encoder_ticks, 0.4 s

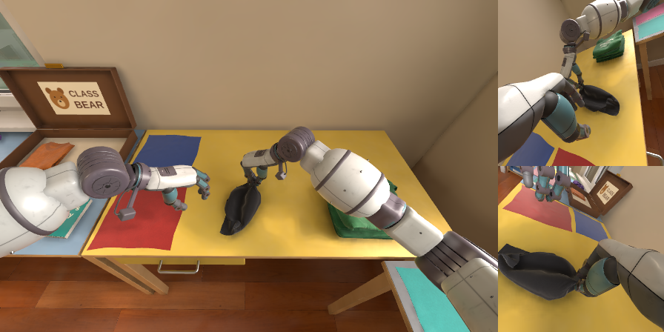R joints 62 32 -49 103 58 -66 -13, 683 -18 807, 1 2 -100, 47 88 2, 0, tips 20 47 154, 30 62 155, 6 59 154. L joints 59 68 -52 130 66 -45 0, 545 169 893, 8 -12 -99, -57 81 -14, 46, tips 22 -25 153, 30 -91 155, 6 -91 154. Torso joints 465. Base. Head 0 48. Camera 203 0 1422, 67 0 -74, 0 -100 0
2756,2417,1491,3216,2703,1302,1895,0,20,47,154,30,62,155,6,59,154,2717,2818,1459,3524,2799,1532,2054,46,22,-25,153,30,-91,155,6,-91,154,465,0,0,2048,2049,2594

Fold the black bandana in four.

2780,2444,1529,3263,2804,1288,1838,0,26,85,137,28,38,143,7,49,148,2717,2818,1459,3523,2799,1532,2053,45,22,-25,153,30,-91,155,6,-90,154,465,0,0,2048,2051,2594
